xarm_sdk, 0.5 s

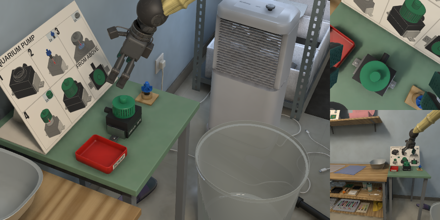R 988 -215 199, 42 0 -91, 0 -100 0, 112. Camera 646 1039 1109, 13 -77 -63, -98 -18 1
arm.set_servo_cartesian([988.5, -214.6, 199.0, -179.9, -24.9, 0.1])
arm.set_gripper_position(849)

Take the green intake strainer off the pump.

arm.set_servo_cartesian([987.1, -209.3, 155.3, -179.9, -24.8, 0.5])
arm.set_gripper_position(371)
